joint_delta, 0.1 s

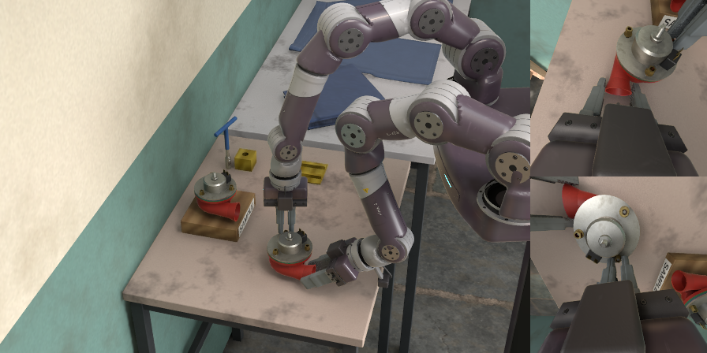R joints -12 50 35 76 1 19 -75, 459 -104 78, 0 1 -100, 100 -7 0, 13. L joints -34 79 25 101 10 -77 5, 408 2 27, 74 -29 -61, -36 -93 0, 46. Torso joints 841. Base. Camera 506 1338 1269, 0 -81 -59, -100 2 -3

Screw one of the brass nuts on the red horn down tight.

R502508496485503514186500 L500500499499499503500492 B500500500
